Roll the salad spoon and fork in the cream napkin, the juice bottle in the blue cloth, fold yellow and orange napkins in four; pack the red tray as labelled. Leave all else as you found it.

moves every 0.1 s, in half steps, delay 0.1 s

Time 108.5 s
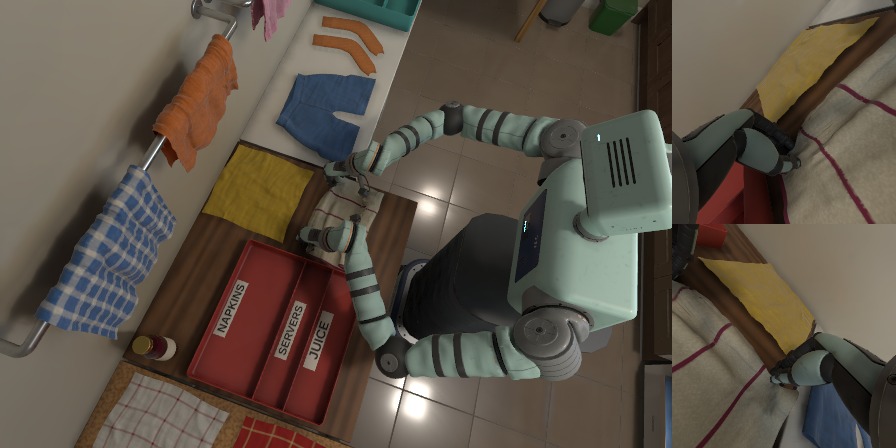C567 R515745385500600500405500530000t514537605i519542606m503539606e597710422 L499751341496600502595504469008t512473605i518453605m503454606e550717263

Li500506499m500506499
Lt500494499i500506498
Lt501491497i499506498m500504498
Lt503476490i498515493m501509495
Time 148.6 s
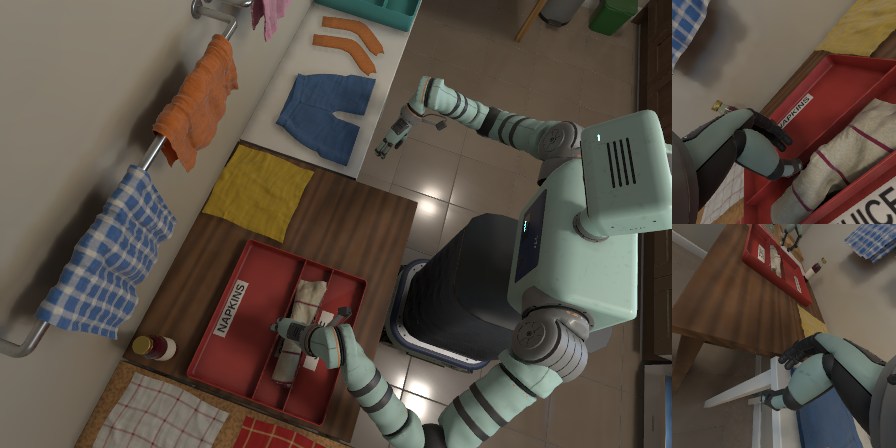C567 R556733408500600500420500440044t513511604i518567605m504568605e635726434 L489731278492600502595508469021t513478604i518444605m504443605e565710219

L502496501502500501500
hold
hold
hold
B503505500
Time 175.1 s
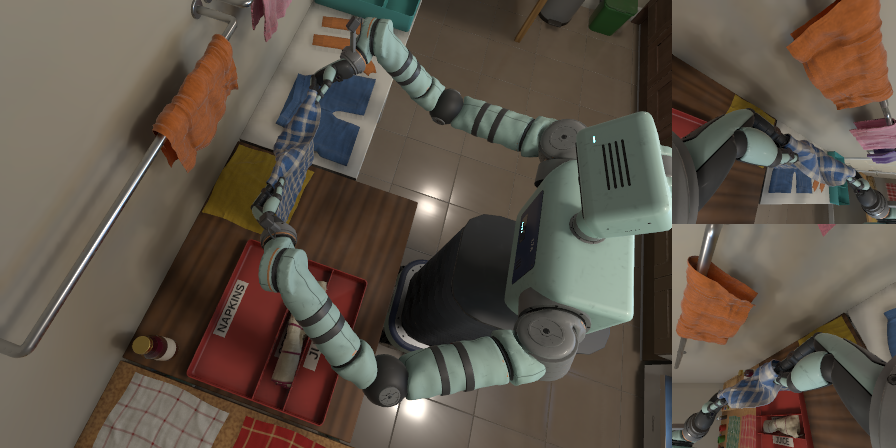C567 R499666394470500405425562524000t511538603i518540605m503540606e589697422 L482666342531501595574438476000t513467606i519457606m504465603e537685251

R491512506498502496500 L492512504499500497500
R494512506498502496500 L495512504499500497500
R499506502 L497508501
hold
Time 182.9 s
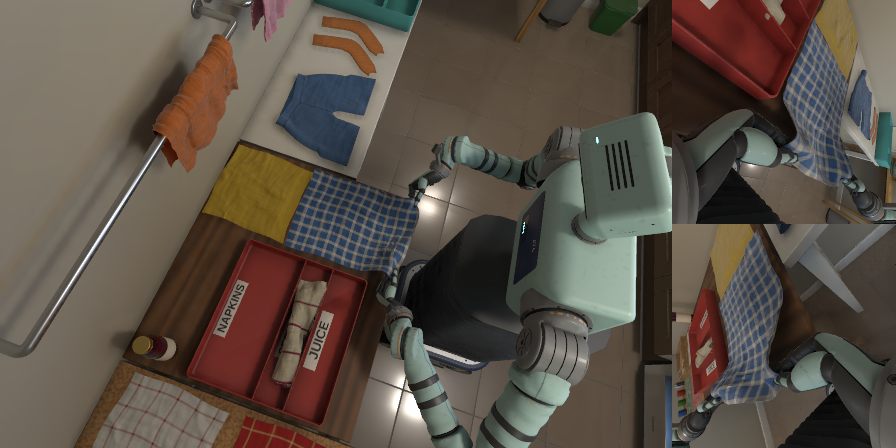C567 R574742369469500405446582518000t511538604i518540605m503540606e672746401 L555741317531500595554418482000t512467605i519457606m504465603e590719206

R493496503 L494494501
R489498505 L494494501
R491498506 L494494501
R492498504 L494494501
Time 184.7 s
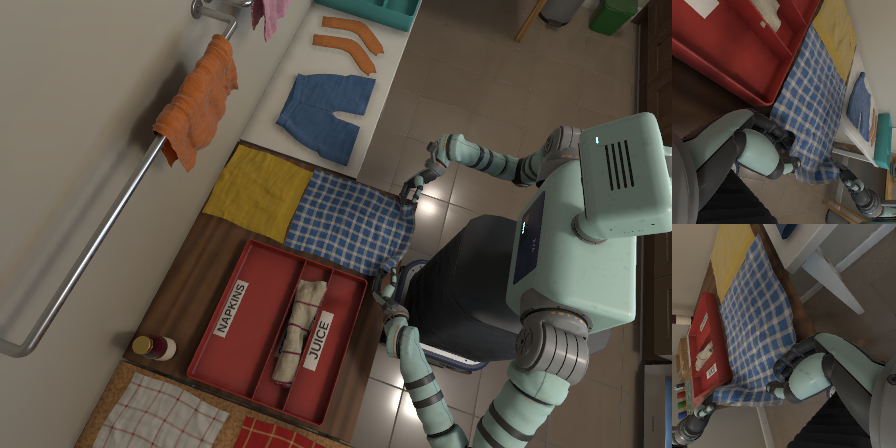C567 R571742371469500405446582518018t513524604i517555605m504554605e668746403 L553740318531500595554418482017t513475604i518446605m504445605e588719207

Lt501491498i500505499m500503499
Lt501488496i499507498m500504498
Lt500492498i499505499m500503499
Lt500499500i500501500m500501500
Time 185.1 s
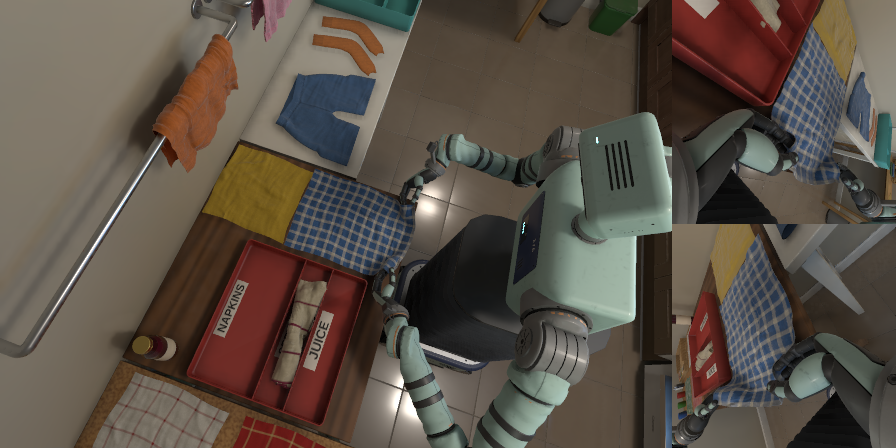C567 R571742371469500405446582518015t513526604i518553605m503553605e668746403 L553740318531500595554418482004t514466602i518451604m503449604e588719207

Lt499503502i500498501m500499501
hold
Lt500502501
Lm500501500
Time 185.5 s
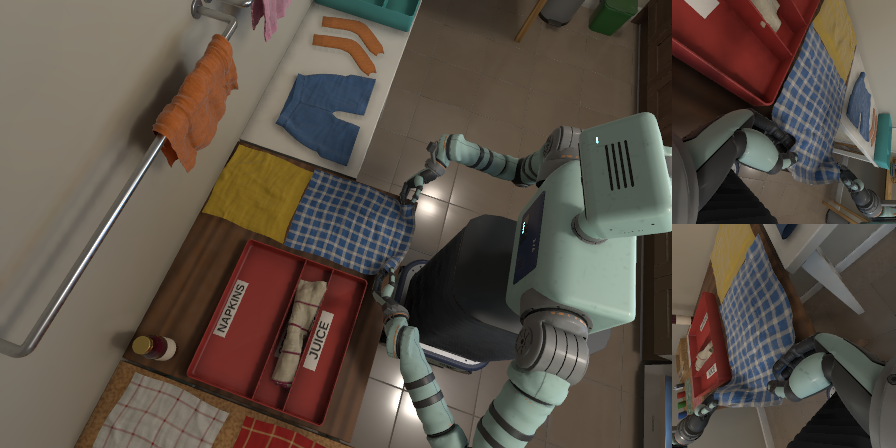C567 R571742371469500405446582518015t513526604i518553605m503553605e668746403 L553740318531500595554418482007t513468604i517450605m503448605e588719207

R502496504 L501496496499500502500t500501500
R507496512501498503500 L499496487
R510496518 L499496480501502503500
R510496521502498504500 L497496479499502504500
R510496521e507496504 L497496479499502504500
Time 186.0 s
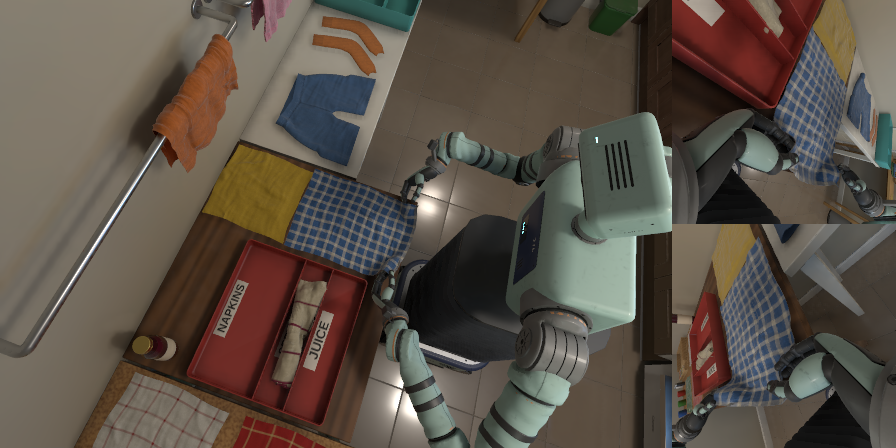C567 R571741373470500405445581518015t513526604i518553605m503553605e669745405 L552739315531500595555419482007t513469604i517450605m503449605e588716205

R508498520503498502500 L496496481
R508496517 L496494481501502503500t500505500i500497500m500498500
R508496520502498504500 L498494482499502504500
R508494520504496505500 L497492483498504506500
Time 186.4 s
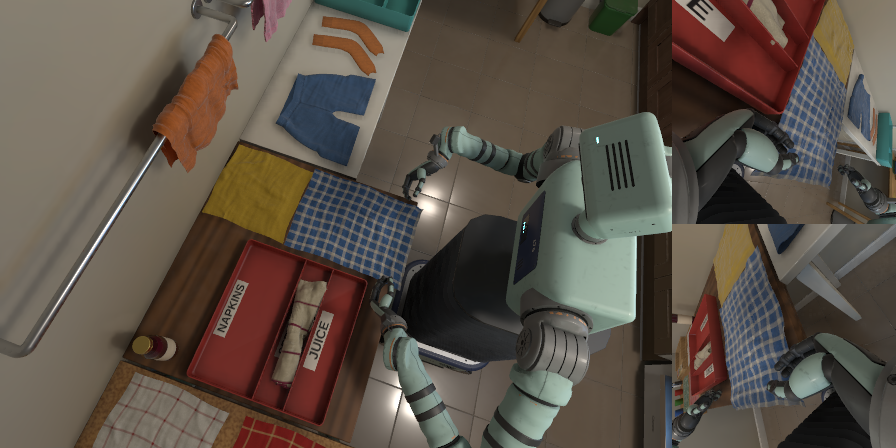C567 R573741377471502404443580519015t513526604i518553605m503553605e671744406 L551739311533501595557420482008t513470604i517449605m503449605e589712202

R506492520511492509500 L495490485497508512500
R501488520516488513500 L495486485494512520500
R497484522518486512500 L494482487492514523500e496488495
R495480523520486513500 L494478487492514523500
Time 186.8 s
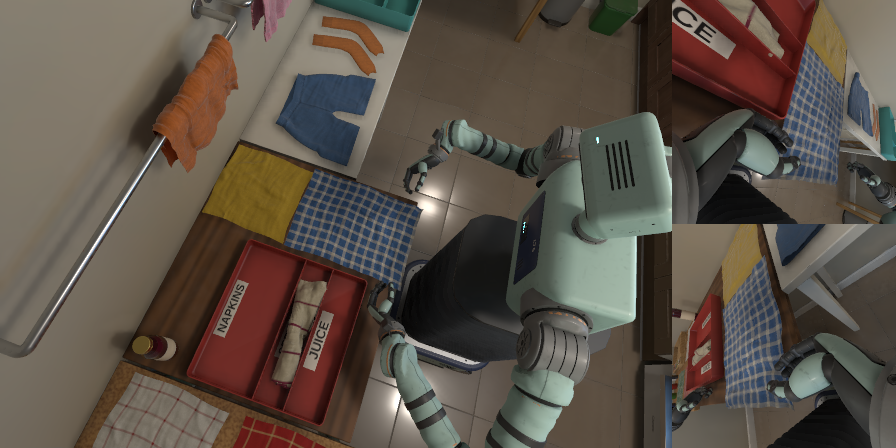C567 R574740382477507403437575521015t513526604i518553605m503553605e670742411 L550737307538508592564425480014t513474604i517447605m503447605e589709200

R493476522522486514500 L494472487492514523500
R490472522522486514500e472490527 L495468489492514523500
R489470524521486516500e470490528 L495466489492516523500
R492476519516488513500e476490525 L497472491492512519500
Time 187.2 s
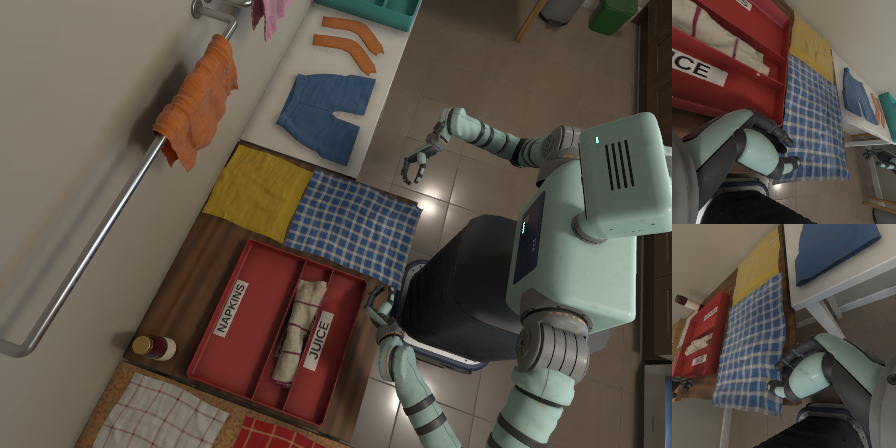C567 R572736387486521403427564525015t513526604i518553605m503553605e665740418 L549733304545521587574436477015t513474604i517447605m503447605e587704199

R497486508508494506500e487494513 L499486497496506509500
L503494499
hold
hold
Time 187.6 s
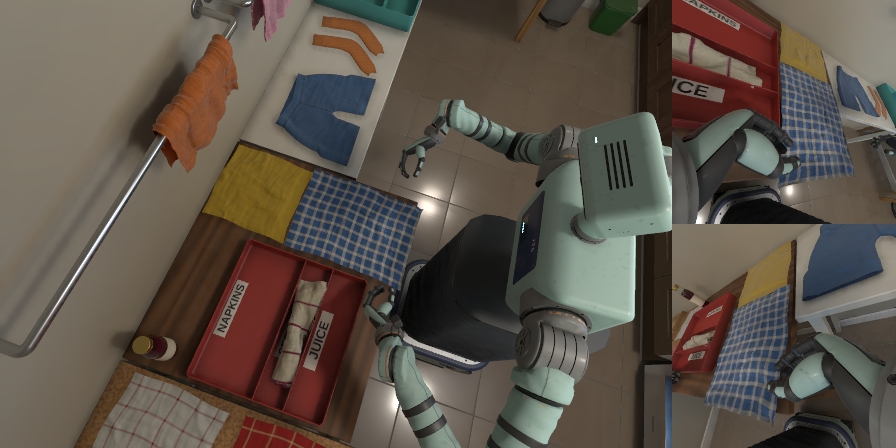C567 R571733390490528405422557525015t513526604i518553605m503553605e662738421 L548729303548528583578442475015t513474604i517447605m503447605e586701198

hold
hold
R500498500 L500498500
hold
hold
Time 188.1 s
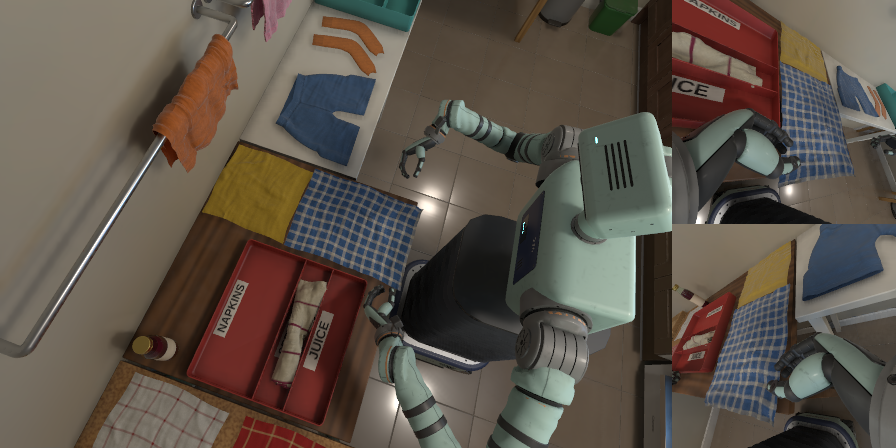C567 R571733390490528405422557525015t513526604i518553605m503553605e662738421 L548730303548528583578442475015t513474604i517447605m503447605e586701198

hold
B508503500
B522508500
B535513500
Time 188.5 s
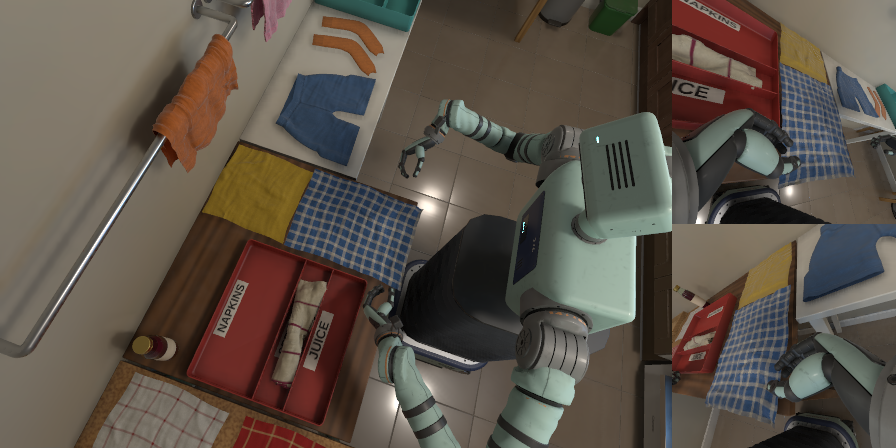C567 R571733390490528405422557525015t513526604i518553605m503553605e661738421 L547729303548528583578443475015t513474604i517447605m503447605e584701198

B542515501
B542514501
B533511500
L512492500 B517506500
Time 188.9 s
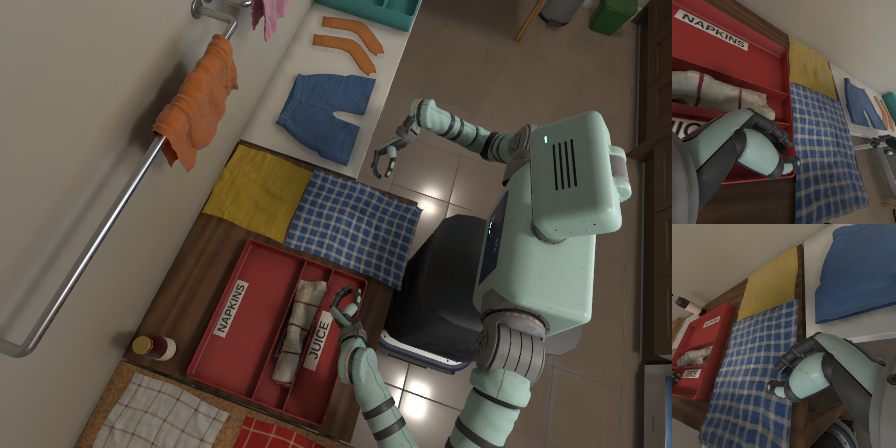C567 R548734389490528405423558525015t513526604i518553605m503553605e642738420 L525730302548528583577442475015t513474604i517447605m503447605e567701198

hold
hold
hold
hold
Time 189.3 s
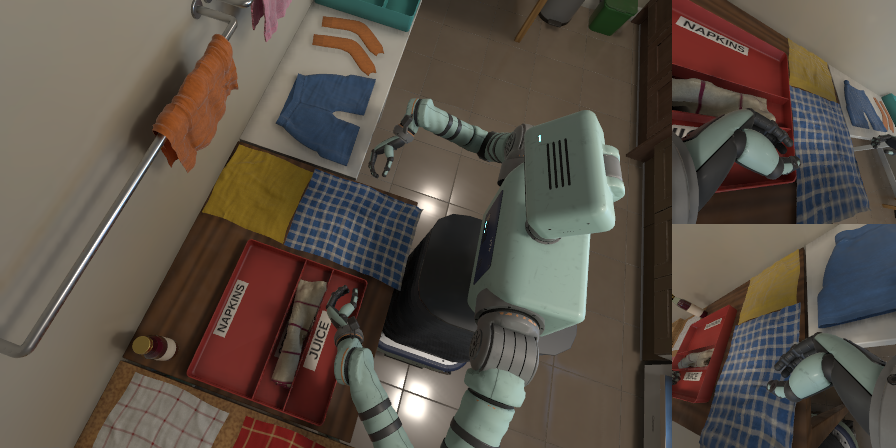C567 R549733389490528405422557525015t513526604i518553605m503553605e639738420 L525729302547528583578443475015t513474604i517447605m503447605e563700197

hold
hold
hold
hold
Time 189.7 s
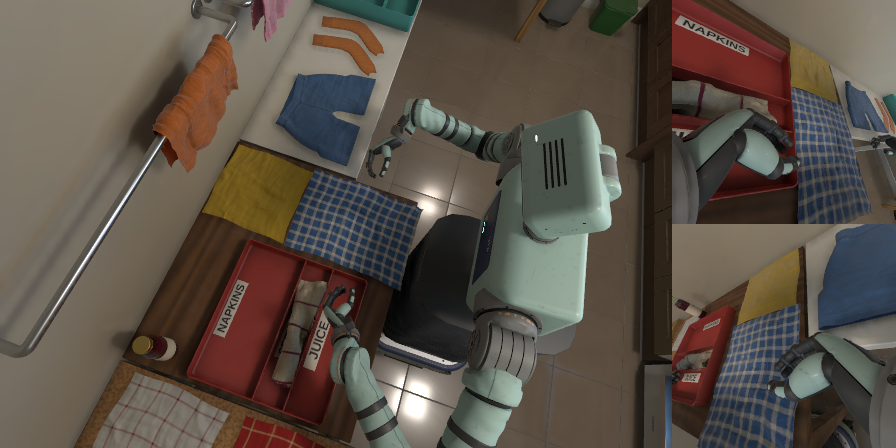C567 R546733389490528405422558525015t513526604i518553605m503553605e638738420 L523730302548528583578442475015t513474604i517447605m503447605e562701197

hold
L498496496t500502500i500499500m500498500
L479490481502496508500t500508500i500493500m500492500
L461482465502492516500t500513500i500488500m500487500
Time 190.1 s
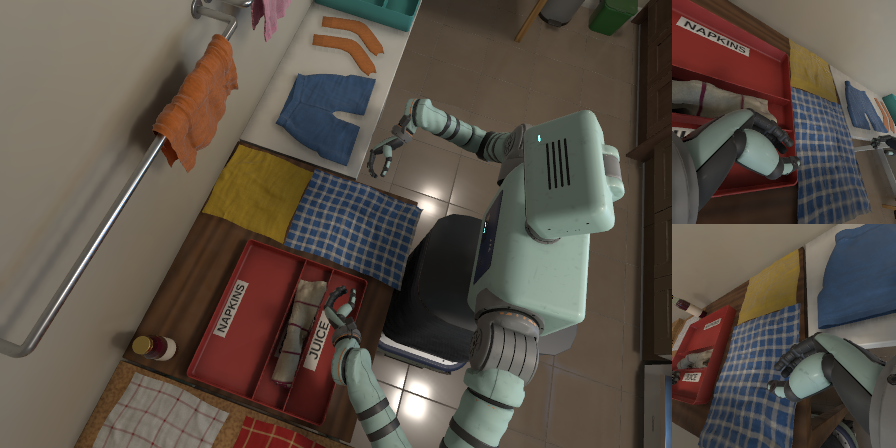C567 R547733389490528405422557525015t513526604i518553605m503553605e638738420 L524729302548528583578442475015t513474604i517447605m503447605e562700197

L455480456502492518500t500517500i500483500m500484500
L453480455502492518500t500518500i500482500m500482500
L452482456502492518500t500519500i500482500m500482500
L453484459502492518500t500518500i500483500m500482500
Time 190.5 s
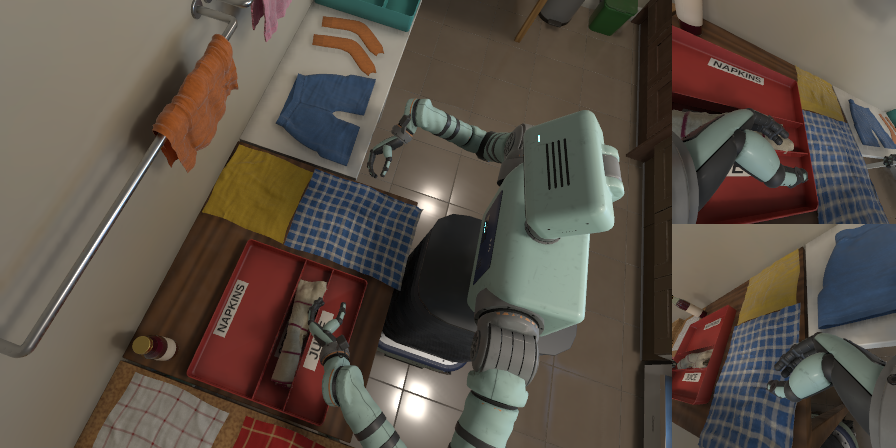C567 R547733389490528405422557525015t513526604i518553605m503553605e638738420 L512725292537533587587455480054t513493604i517427605m503427605e567699195

L453486459502490518500t500514499m500486500
L453486459502490518500i500493499
L453486462502492518500
L453488462502492518500
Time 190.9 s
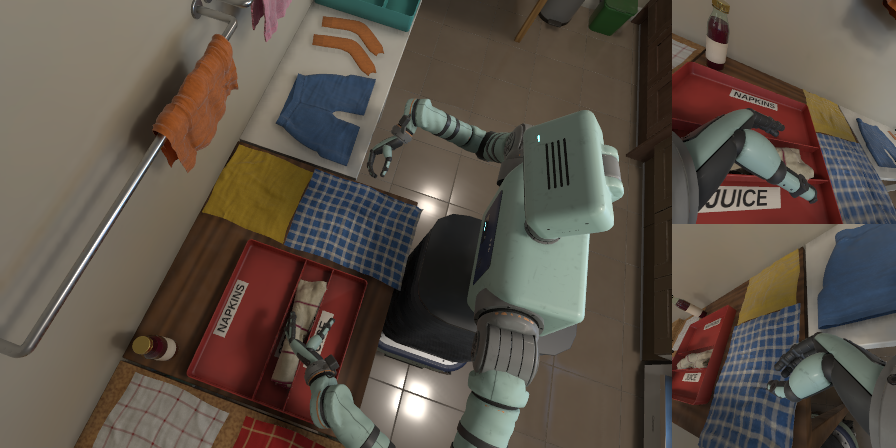C567 R547733389490528405422557525015t513526604i518553605m503553605e638738420 L500723282527536589593468485081t512509604i518412605m503411605e570701195

L452490461502490518500e504532512
L452490464502490518500
L452492464502490518500
L452494464502490518500
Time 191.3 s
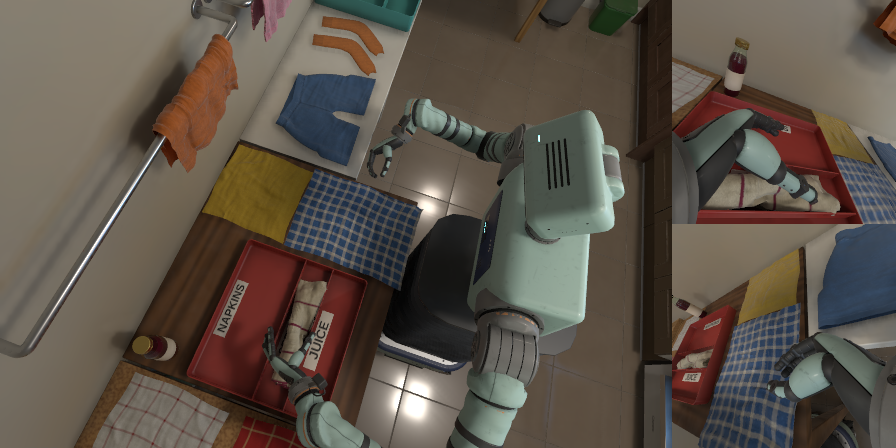C567 R547733389490528405422557525015t513526604i518553605m503553605e638738420 L490721275517537591597480490081t512510603i518411604m503411605e570708197

L453496466501490517500
L453496466502488516500
L452496464502482511500
L452498461501476506500
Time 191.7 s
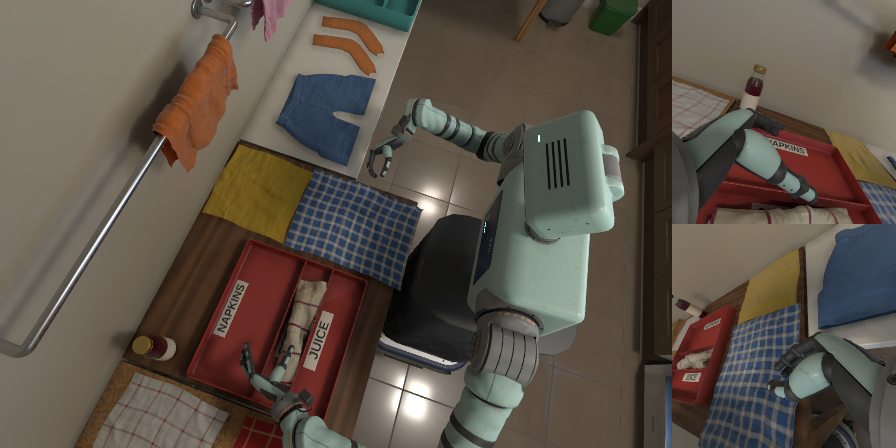C567 R547733389490528405422558525015t513526604i518553605m503553605e638738420 L477721266503537593600494499081t512510603i518411604m503411605e568713201

L450500460502474504500
L448502459502474504500
L449504457501472503500
L448504459501472503500
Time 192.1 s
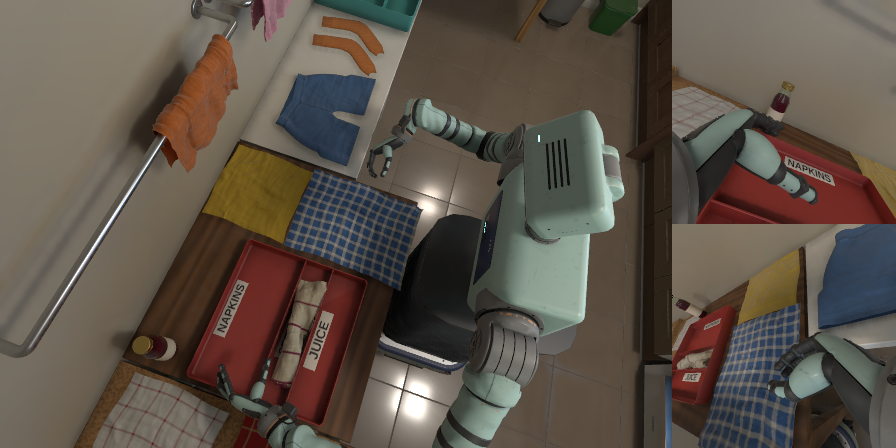C567 R547733389490528405422557525015t513526604i518553605m503553605e638738420 L464722256484535592598496518081t512510603i518411604m503411605e566715203

L449504461502474504500
L450506467502474504500
L451508473501474503500
L452506478501472503500
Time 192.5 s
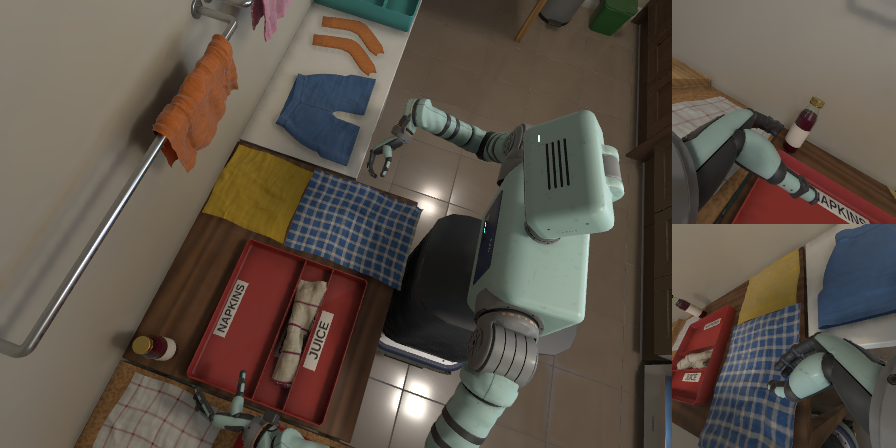C567 R547733389490528405422558525015t513526604i518553605m503553605e638738420 L452724248466533588593498537081t512510603i518411604m503411605e562715205

L456506487502472504500e475510520
L459504497502474504500
L462506506501480503500
L463508512499484502500
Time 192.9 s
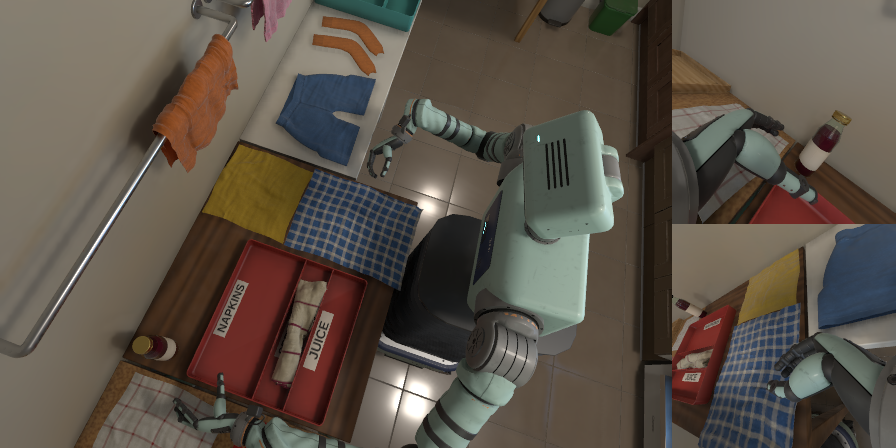C567 R547733389490528405422558525015t513526604i518553605m503553605e638738420 L442725245450531581585499552081t512510603i518411604m503411605e556717209

L464508515500486500500
L466508516500488500500
L466508518499490502500
L467510521499490502500
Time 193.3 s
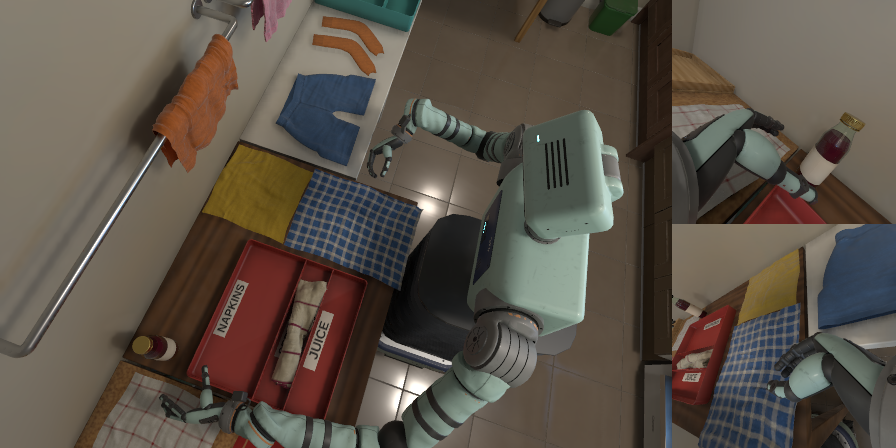C567 R547733389490528405422558525015t513526604i518553605m503553605e638738420 L433728249442531575579500562081t512510603i518411604m503411605e550723219

L467510524500490500500
L471510526500490500500
L483504518
hold
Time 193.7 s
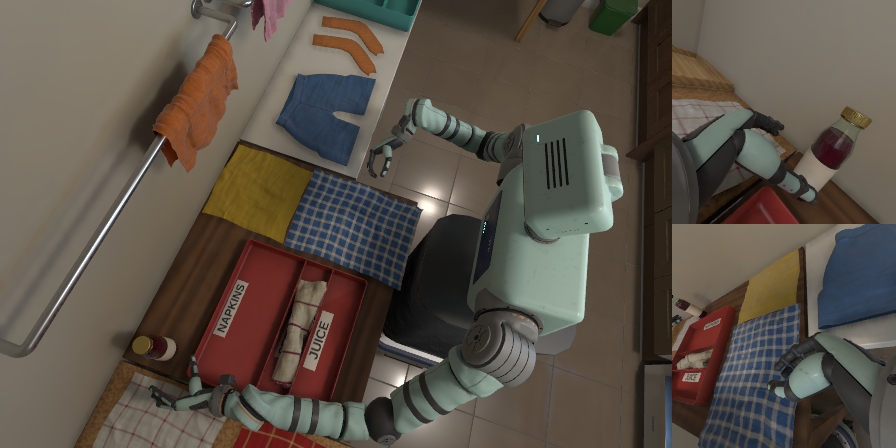C567 R547733389490528405422558525015t513526604i518553605m503553605e638738420 L425732254437531571575500567081t512510603i518411604m503411605e544727230

hold
hold
hold
hold
L493500510
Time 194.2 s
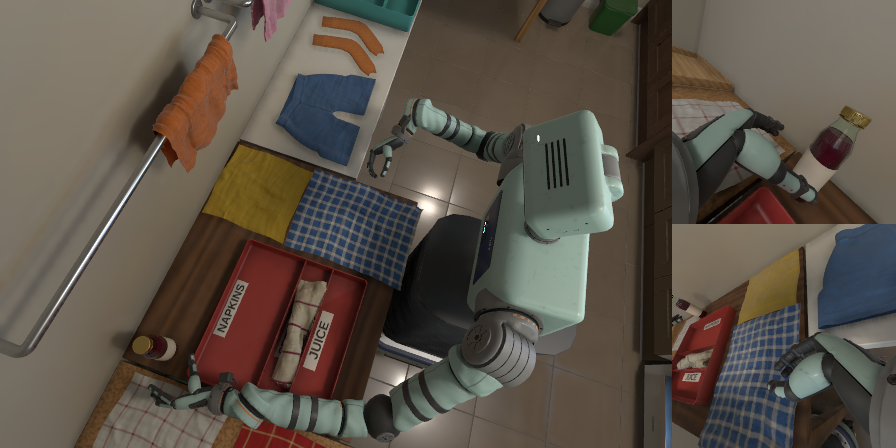C567 R547733389490528405422557525015t513526604i518553605m503553605e638738420 L425731254436531570574500567081t512510603i518411604m503411605e543727232

L488504518
L487506520
L487506520
L486504522
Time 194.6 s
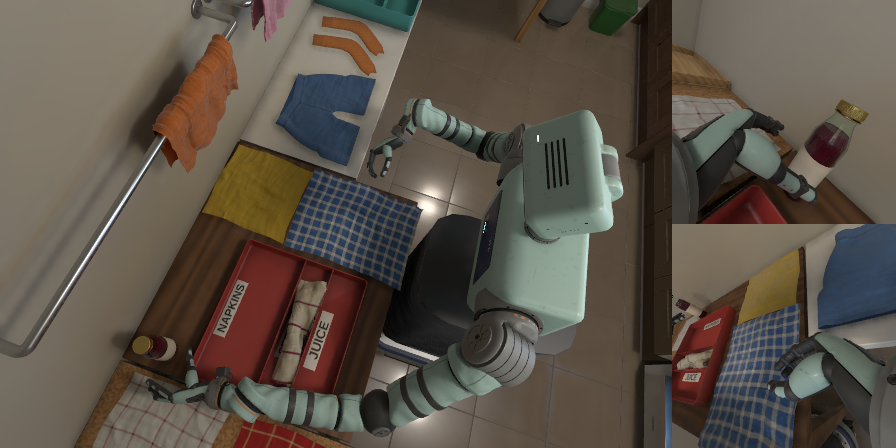C567 R547733389490528405422558525015t513526604i518553605m503553605e638738420 L422733257436531571574500567081t512510603i518411604m503411605e541727235

L485504519
L485504519
L487506520
L487504520
